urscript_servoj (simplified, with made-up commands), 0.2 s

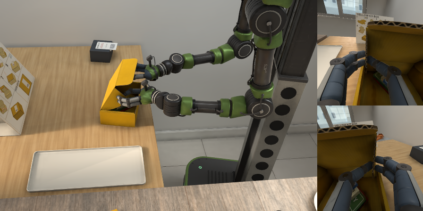R joints -27 -9 98 70 -16 25, 585 -2 151, 99 2 -15, 2 -100 -1, 0, tips 0 0 142, 12 18 145, -12 17 145. L joints 4 -16 104 82 -41 11, 578 179 151, 99 5 -16, 5 -100 1, 0, tips 0 -1 142, 12 -17 146, -12 -17 146. Torso joints 721. Base. Camera 326 1341 1096, 6 -77 -64, -99 -12 5
right: servoj([-0.4633, -0.1571, 1.7119, 1.2171, -0.2778, 0.4375])
right: rq_move(255)
right: set_thumb([0.000, 0.000, 0.142])
right: set_index([0.012, 0.018, 0.145])
right: set_middle([-0.012, 0.017, 0.145])
left: servoj([0.0648, -0.2763, 1.8205, 1.4284, -0.7217, 0.1992])
left: rq_move(255)
left: set_thumb([0.000, -0.001, 0.142])
left: set_index([0.012, -0.017, 0.146])
left: set_middle([-0.012, -0.017, 0.146])
set_torso([0.721])
set_base([0.000, 0.000, 0.0000])

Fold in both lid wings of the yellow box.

right: servoj([-0.4450, -0.1867, 1.6138, 1.7846, -0.3266, -0.1942])
right: set_thumb([0.000, 0.003, 0.140])
right: set_index([0.012, 0.013, 0.144])
right: set_middle([-0.012, 0.013, 0.144])
left: servoj([0.1202, -0.2860, 1.6912, 1.6498, -0.8237, -0.1168])
left: set_thumb([0.000, -0.005, 0.140])
left: set_index([0.012, -0.011, 0.144])
left: set_middle([-0.012, -0.012, 0.144])
set_base([0.000, 0.000, -0.0001])
